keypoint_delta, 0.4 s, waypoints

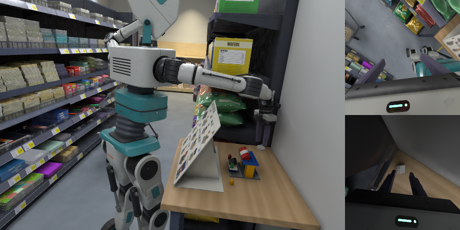R 510 470 1149, 5 100 1, 25 0 -97, 50. L -154 111 1494, 0 100 0, 65 0 -76, 128. Base. Camera 520, 2 29 96, 100 -5 0

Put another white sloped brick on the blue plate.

R509505508489499499510499506 L500500500 B500500500
